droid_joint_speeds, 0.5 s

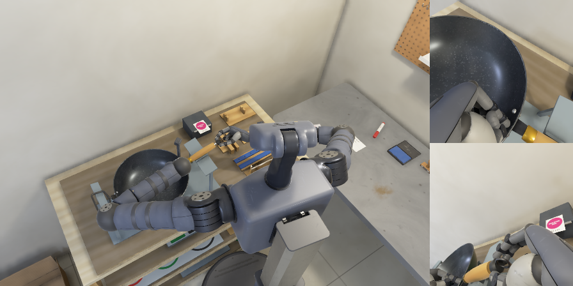R joints 53 48 -85 103 24 8 117, 500 -5 230, -18 96 -21, 98 18 0, 16, tips 15 31 124, 24 62 126, 6 62 125, -10 42 56, -22 41 51. L joints 52 61 -75 134 34 -80 153, 457 190 191, 34 -57 -75, -44 -80 41, 0, tips 21 -44 80, 18 -46 124, 6 -44 74, -10 -40 66, -22 -39 60. Torso joints 772. Base. Camera -412 401 1478, 57 -24 -78, -36 -93 2

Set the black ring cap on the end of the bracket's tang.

[-0.01, -0.01, 0.01, 0.00, 0.00, -0.01, -0.01, 0.99, 0.000, 0.000, 0.000, 0.000, 0.000, 0.000, 0.000, 0.000, 0.000, 0.000, 0.000, 0.000, -0.001, 0.002, 0.000, 0.00, 0.00, 0.00, 0.00, 0.00, 0.00, 0.00, 1.00, 0.000, 0.000, 0.000, -0.001, -0.002, 0.000, 0.000, 0.000, 0.000, 0.000, 0.000, 0.000, 0.000, 0.000, 0.000, 0.000, 0.000, 0.000, 0.000]
